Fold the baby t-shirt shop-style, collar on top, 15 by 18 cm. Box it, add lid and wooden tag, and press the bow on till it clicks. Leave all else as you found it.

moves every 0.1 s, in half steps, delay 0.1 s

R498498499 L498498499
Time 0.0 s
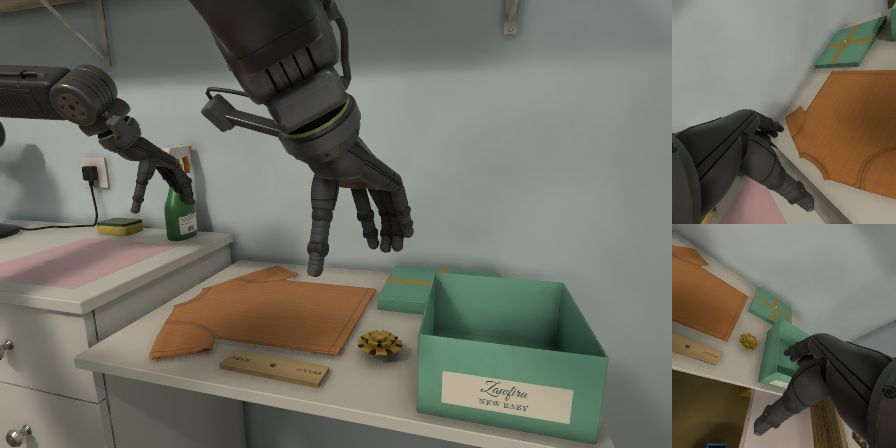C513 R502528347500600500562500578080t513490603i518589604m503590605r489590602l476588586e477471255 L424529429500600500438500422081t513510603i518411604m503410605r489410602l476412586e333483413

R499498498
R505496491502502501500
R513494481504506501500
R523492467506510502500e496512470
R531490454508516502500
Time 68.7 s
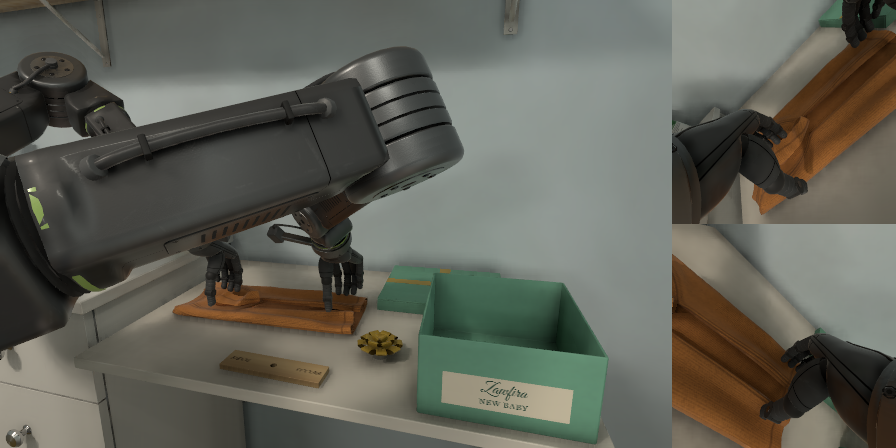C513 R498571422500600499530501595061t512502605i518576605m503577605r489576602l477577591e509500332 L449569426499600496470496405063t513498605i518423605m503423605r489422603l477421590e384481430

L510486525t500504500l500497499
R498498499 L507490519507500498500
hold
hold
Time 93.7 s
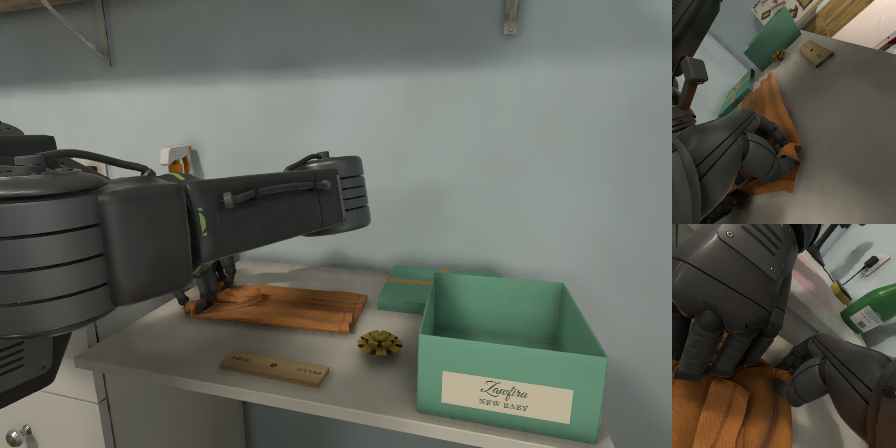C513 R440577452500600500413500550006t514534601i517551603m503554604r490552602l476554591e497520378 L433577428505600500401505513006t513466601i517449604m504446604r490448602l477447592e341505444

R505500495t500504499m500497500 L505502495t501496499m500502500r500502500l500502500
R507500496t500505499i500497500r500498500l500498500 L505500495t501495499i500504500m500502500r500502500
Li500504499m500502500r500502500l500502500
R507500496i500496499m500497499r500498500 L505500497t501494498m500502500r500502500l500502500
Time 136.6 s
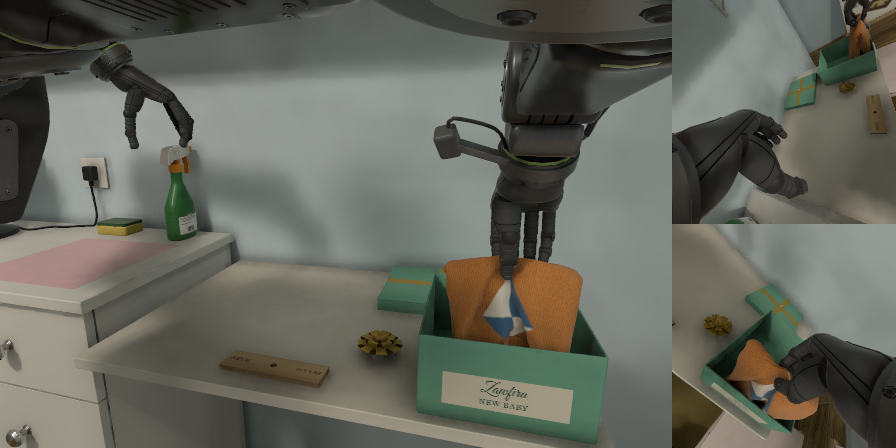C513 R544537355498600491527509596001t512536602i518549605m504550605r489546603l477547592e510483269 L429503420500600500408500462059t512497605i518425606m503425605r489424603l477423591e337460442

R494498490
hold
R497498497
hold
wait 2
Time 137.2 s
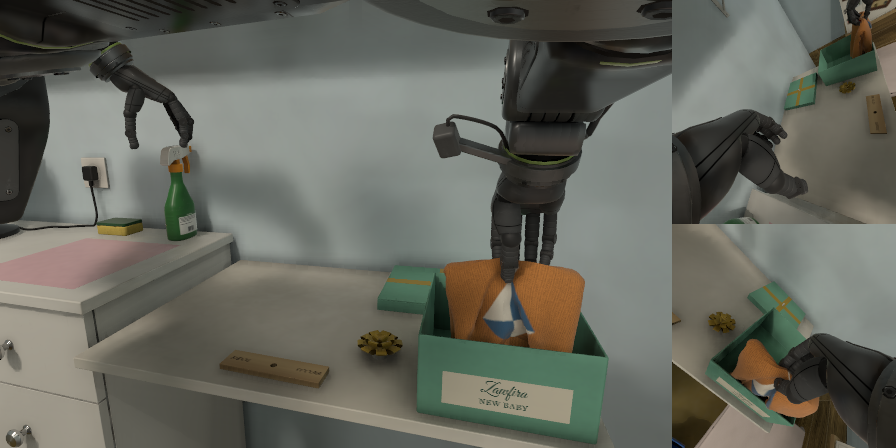C513 R543537354497599490527510596001t512536602i518549605m504550605r489546603l477547592e510483268 L429503420500600500408500462059t512497605i518425606m503425605r489424603l477423591e337460442

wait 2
R499500504
R500502508498500501500
R503502513496500501500
R502502515496500501500
R504504518494500500500
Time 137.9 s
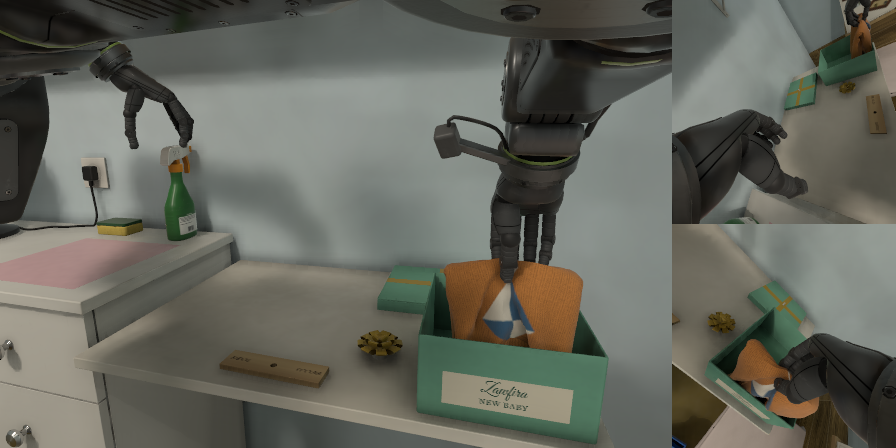C513 R544537356497599488527512596001t512536602i518549605m504550605r489546603l477547592e512482270 L429503420500600500408500462059t512497605i518425606m503425605r489424603l477423591e337460442

R503504519494500500500
R504504522494500500500
R506502524493500502500
R505502526
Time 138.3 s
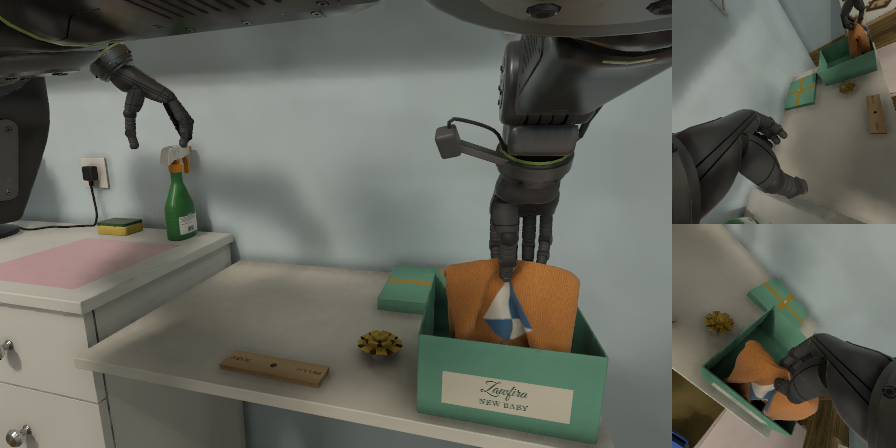C513 R545538359496599484527516595001t512536602i518549605m504550605r489546603l477547592e515481275 L429503420500600500408500462059t512497605i518425606m503425605r489424603l477423591e337460442

R507502527496500501500
R507500529496500501500
R507500529496500501500
R506500531496500501500
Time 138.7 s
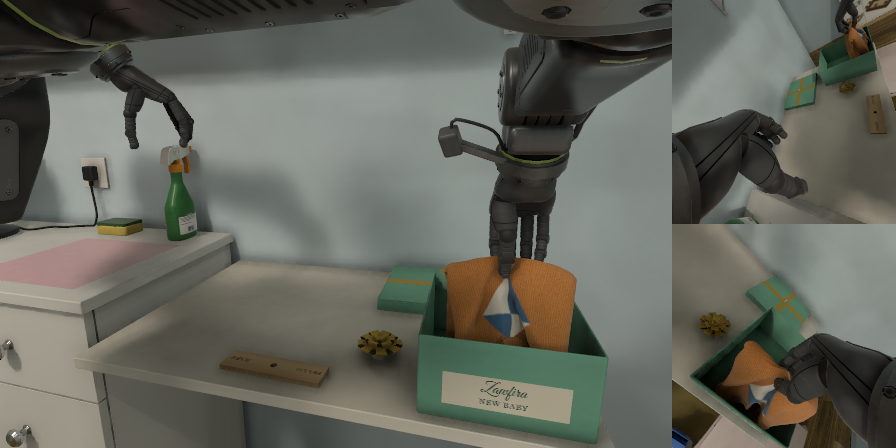C513 R546539363495598482526519595001t512536602i518549605m504550605r489546603l477547592e518480279 L429503420500600500408500462059t512497605i518425606m503425605r489424603l477423591e337460442

R508500533494500500500
R508500533
R508502533496500499500
R508502533496500499500
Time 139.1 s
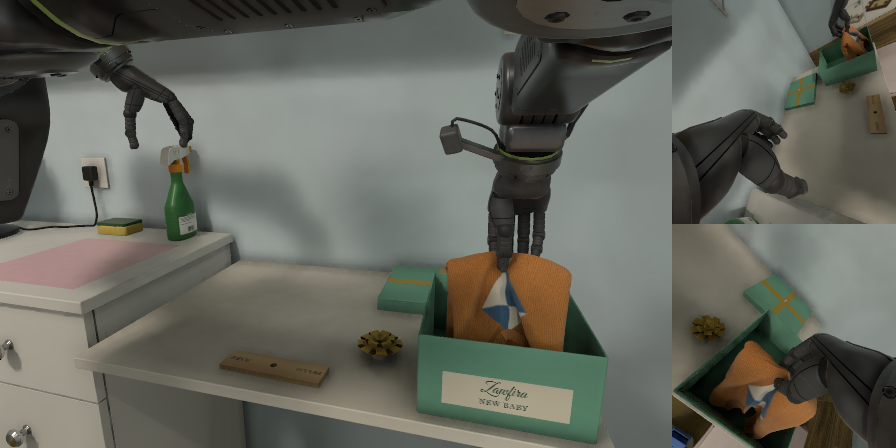C513 R548539370494597478526522594001t512536602i518549605m504550605r489546603l477547592e522479288 L429503420500600500408500462059t512497605i518425606m503425605r489424603l477423591e337460442

R508504533498500499500
R508504531
R508506531502502499500
R508508531
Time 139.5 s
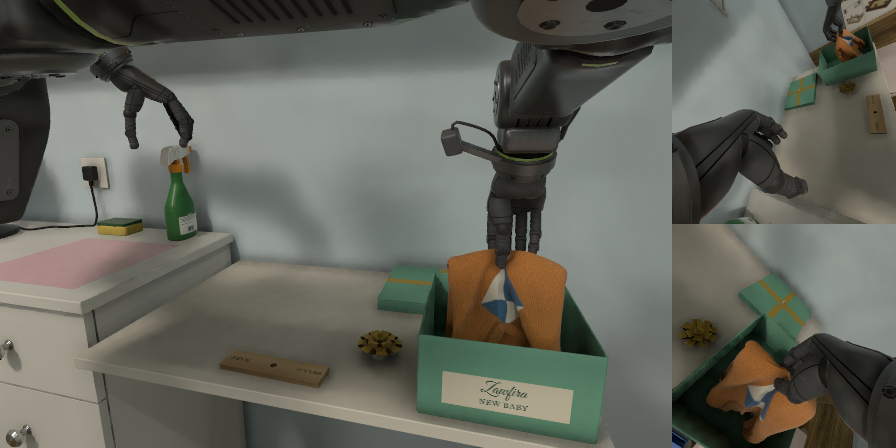C513 R550540375494597477526524594001t512536602i518549605m504550605r489546603l477547592e524478293 L429503420500600500408500462059t512497605i518425606m503425605r489424603l477423591e337460442

R508510531502502499500
R506512531502502499500e510492534 Le500500500
R507512529504502499500
R507510527
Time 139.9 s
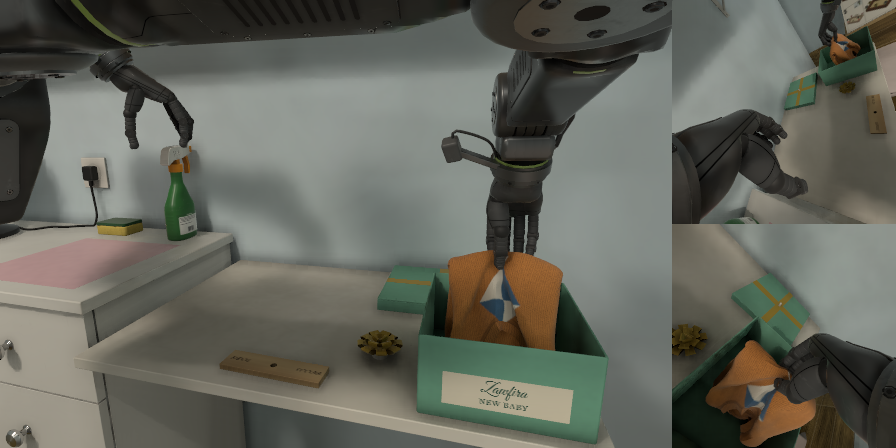C513 R552543381494598479528522594001t512536602i518549605m504550605r489546603l477547592e526477299 L429503420500600500408500462059t512497605i518425606m503425605r489424603l477423591e337460442

R506512524505500497500
R504514522507500496500
R505514520509502496500
R503514519511502497500
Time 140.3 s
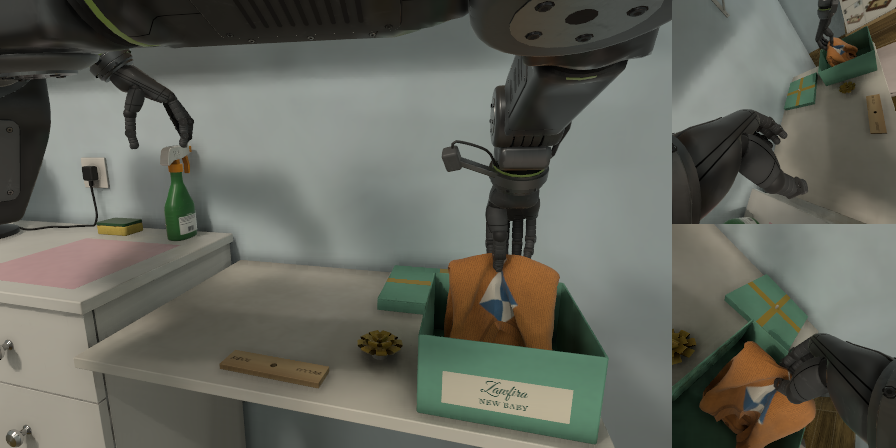C513 R553546385495598483528518594001t512536602i518549605m504550605r489546603l477547592e526477303 L429503420500600500408500462059t512497605i518425606m503425605r489424603l477423591e337460442

R502516517511502497500
R502516515509502496500
R503516513509502496500
R503514511509500496500
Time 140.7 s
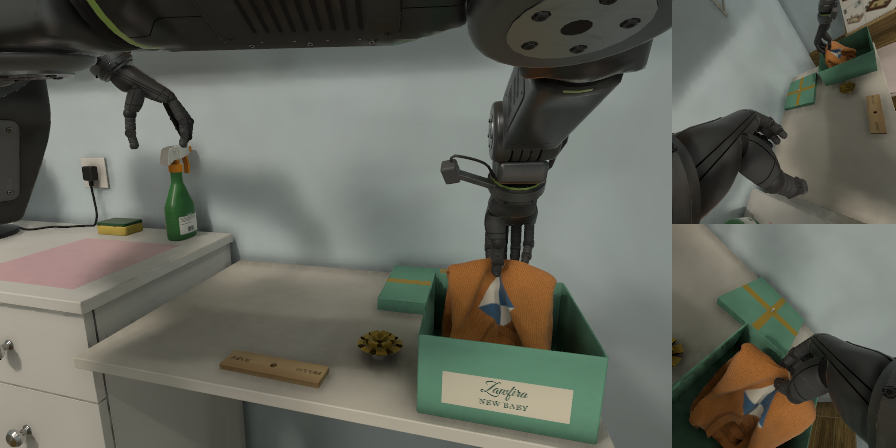C513 R554549388496599488530512595001t512536602i518549605m504550605r489546603l477547592e527478304 L429503420500600500408500462059t512497605i518425606m503425605r489424603l477423591e337460442

R501514511509500496500
R500512508
R500510506505502497500
R499506504
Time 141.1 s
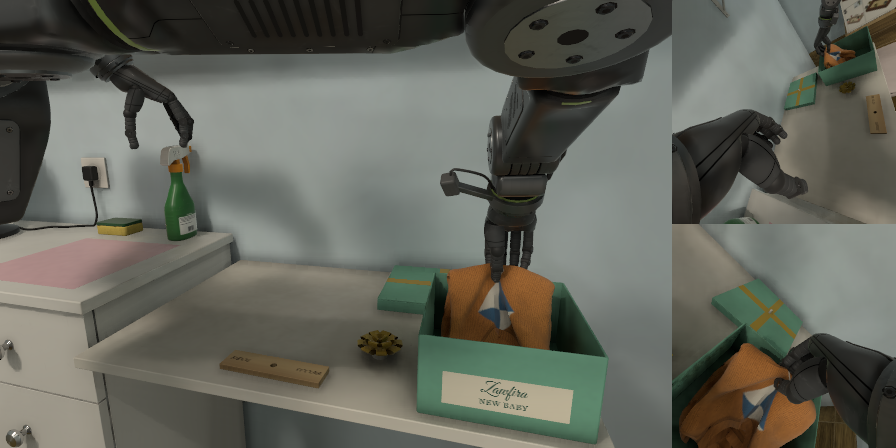C513 R555551390498600492530508595001t512536602i518549605m504550605r489546603l477547592e527479305 L429503420500600500408500462059t512497605i518425606m503425605r489424603l477423591e337460442

hold
R498500499502500501500
R498498499
hold
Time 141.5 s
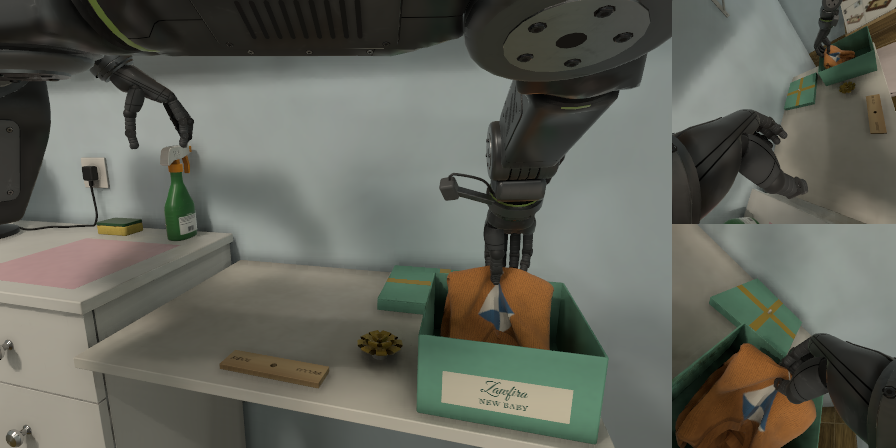C513 R555552391498600493530507595001t512536602i518549605m504550605r489546602l477547592e527480305 L429503420500600500408500462059t512497605i518425606m503425605r489424603l477423591e337460442

hold
hold
R496504499
R497508497
R497516497
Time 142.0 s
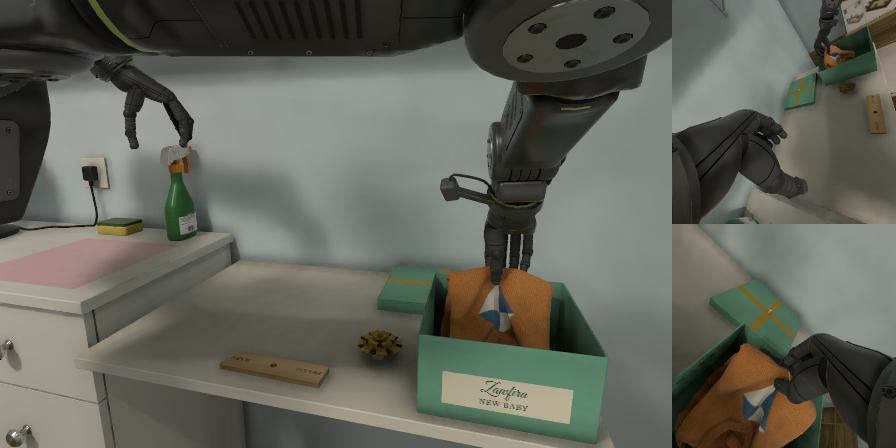C513 R555552391498600494530507595001t512536602i518549605m504550605r489546603l477547592e527480305 L429503420500600500408500462059t512497605i518425606m503425605r489424603l477423591e337460442

R499520496
R499524496
R499524496
R497524495
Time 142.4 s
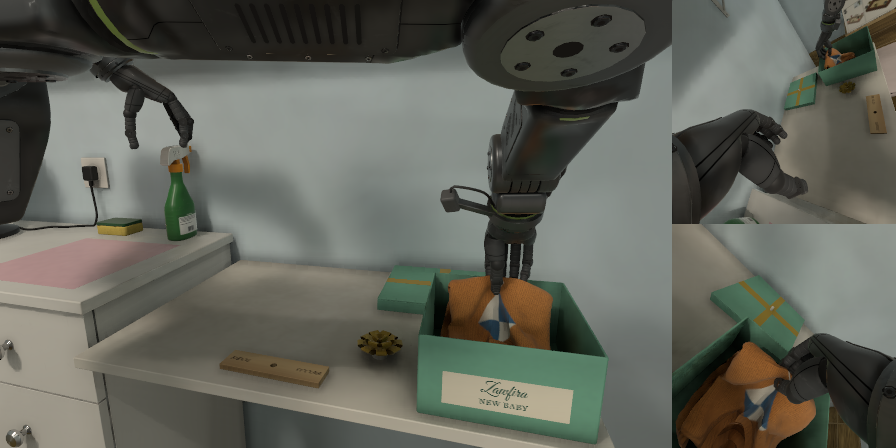C513 R555556390498600494530507595001t512536602i518549605m504550605r489546602l477547592e527481306 L429503420500600500408500462059t512497605i518425606m503425605r489424603l477423591e337460442

R497524495
R499520498
R499516498
R498510499
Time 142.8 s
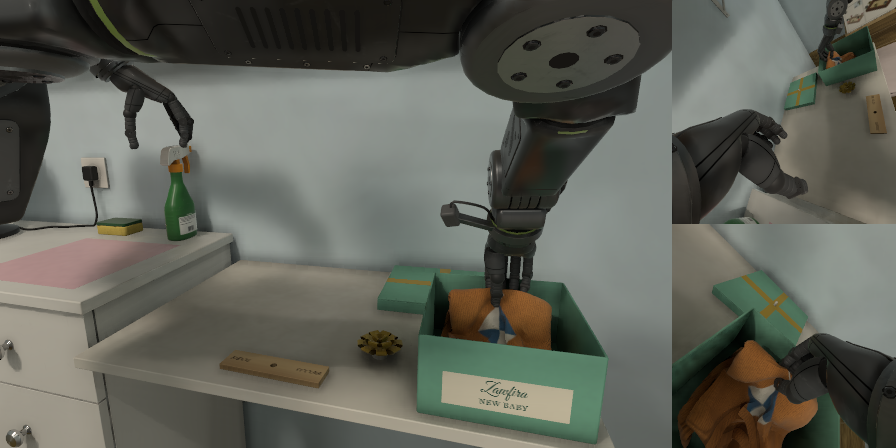C513 R555560390498600494530507595001t512536602i518549605m504550605r489546602l477547592e527482307 L429503420500600500408500462059t512497605i518425606m503425605r489424603l477423591e337460442

hold
hold
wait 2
R498500499505500497500
R498502501509500496500
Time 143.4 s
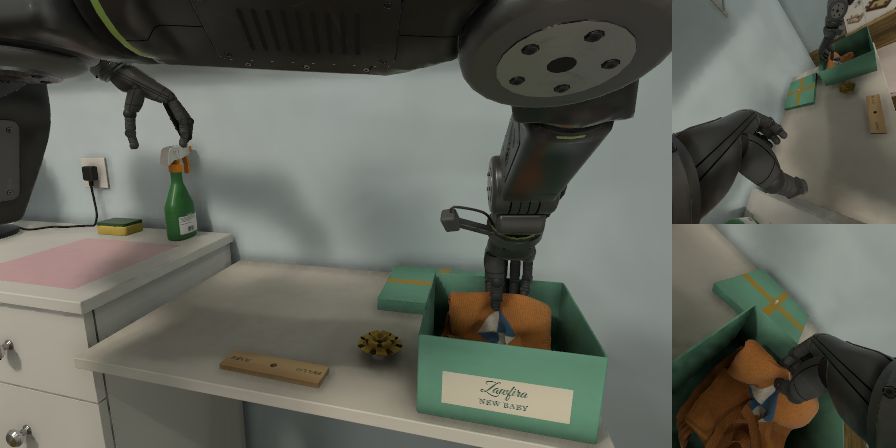C513 R555561390498600494530507595001t512536602i518549605m504550605r489546602l477547592e527483307 L429503420500600500408500462059t512497605i518425606m503425605r489424603l477423591e337460442

R499506504514500495500
R501510504518500495500
R501512504521500493500
R499512504521500493500
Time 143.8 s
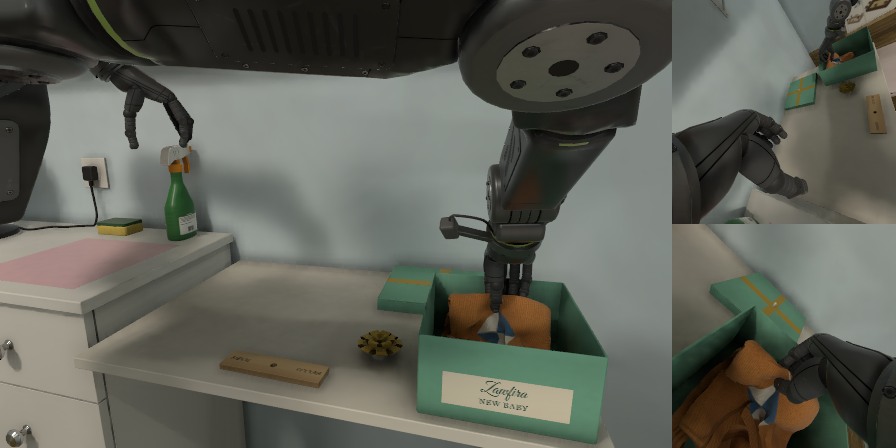C513 R555562391500600500530499595001t512536602i518549605m504550605r489546602l477547592e527483306 L429503420500600500408500462059t512497605i518425606m503425605r489424603l477423591e337460442

R499512502518500495500
R498510501516500496500
hold
hold
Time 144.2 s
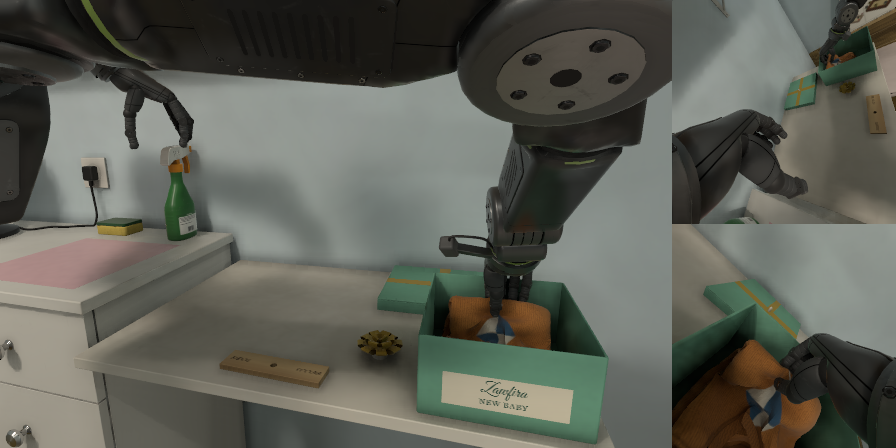C513 R556565392504599512530487595001t512536602i518549605m504550605r489546602l477547592e526485305 L429503420500600500408500462059t512497605i518425606m503425605r489424603l477423591e337460442

hold
Rr500499500
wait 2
Rt502508497i499493498m500496499r500501500
Rt501501500i499497499m500499500r500504500l500503500
Rt500493502i499501500m500502500r500507500l500506500
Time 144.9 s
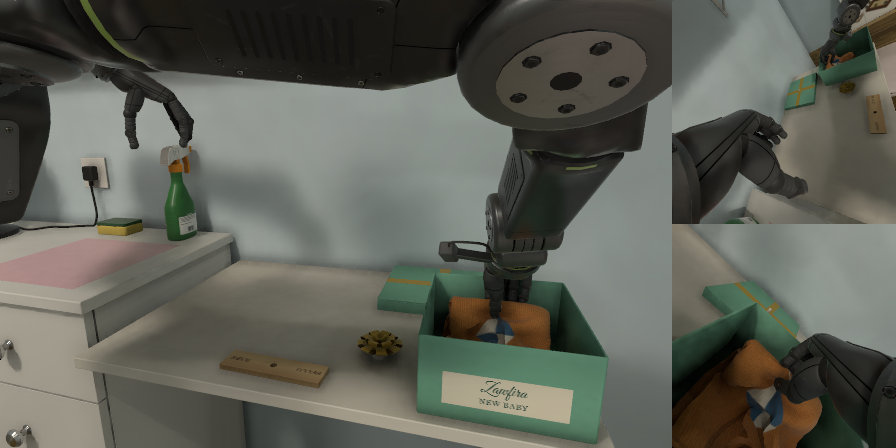C513 R556565392504599513530486594001t512536602i518549605m504550605r489546603l477548592e526485304 L429503420500600500408500462059t512497605i518425606m503425605r489424603l477423591e337460442

Rt500490502i500503500m500503500r500507500
Rt500490502i500504500l500505500
Rt500494501
Rt500494500i500505500m499506500r500505500l500506500
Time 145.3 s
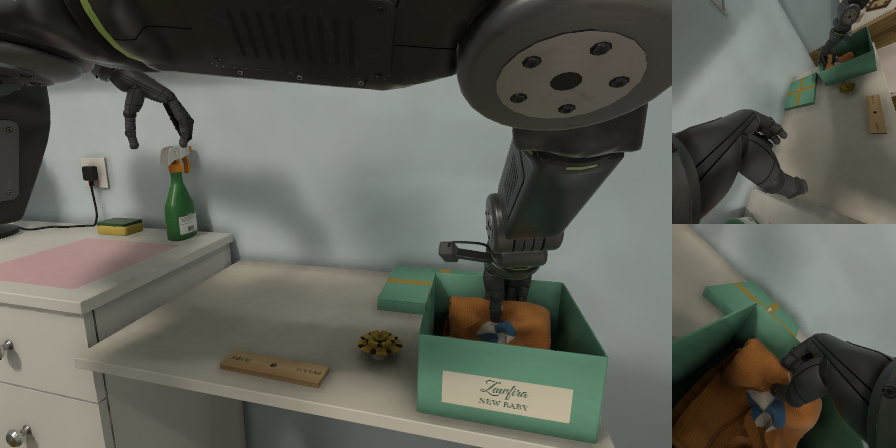C513 R556565392504599513530486594013t512526604i518552605m504552605r489553603l477554592e526485304 L429503420500600500408500462059t512497605i518425606m503425605r489424603l477423591e337460442

Rt500496500m499507500
R497498497t500495500i500505500m499509500r500505500l500506500
R497496497t500495500i500505500m500509500r500505500l500505500
R497492497t500495500i500505500m500508500r500505500l500505500
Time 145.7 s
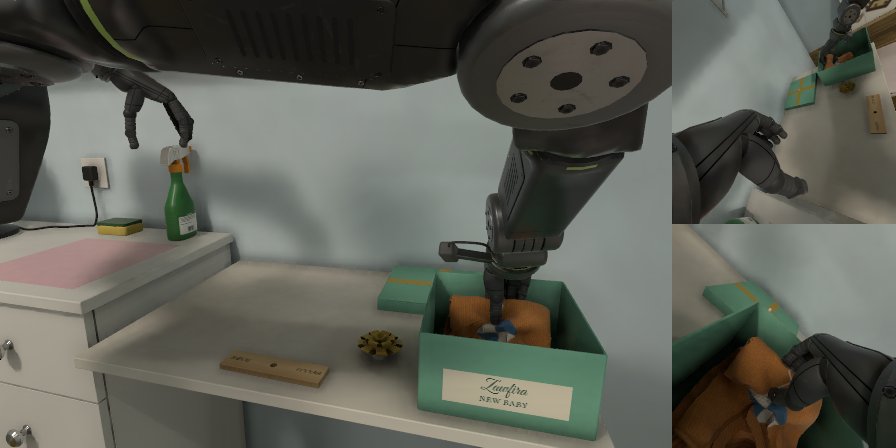C513 R556565391504599513530486594026t512521604i518558605m503561605r489559603l477561592e526485304 L429503420500600500408500462059t512497605i518425606m503425605r489424603l477423591e337460442

R496488499m500506500
R496482499
R496476499498500499500m500501500
R497468497t500502500m501502500r500498500l500499500
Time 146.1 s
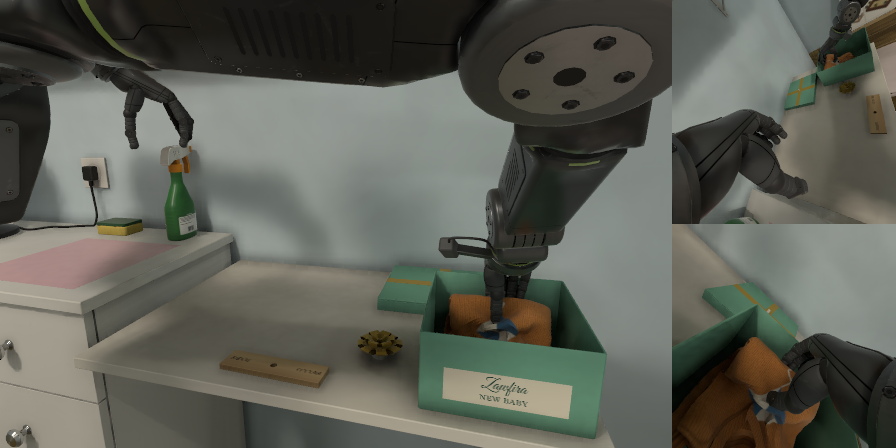C513 R556563391504599513530486594034t512518604i518562605m503566605r489562603l477564592e526485303 L429503420500600500408500462059t512497605i518425606m503425605r489424603l477423591e337460442

R497464497496500501500t501509499i500497500m501498500r500497500l500497500
R495460495493500502500t501515497i500493499m500496499
R494458492489500503500t502517495i500492498m500494499
R495458488484500504500t500492501i500503500m500497500r500503500l500502500e500478492
